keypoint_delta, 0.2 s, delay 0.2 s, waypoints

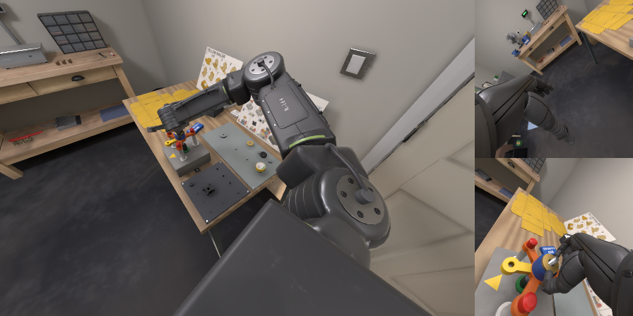R -243 435 529, -8 98 18, -21 -19 96, 19, tips 15 17 91, 14 60 92, 5 38 53, -8 36 47, -18 35 43. L -468 252 71, 0 100 0, 74 0 -67, 81, tips 13 10 103, 18 -89 104, 3 -90 105, -11 -90 102, -24 -88 86. Base. Head -48 49. Camera 593, 0 75 66, 100 0 0

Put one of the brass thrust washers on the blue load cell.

R500502500501501495499499505t500496501i500503500m500500500r500500500l500500500 L501500500499500501499499501 B500500500 E500500
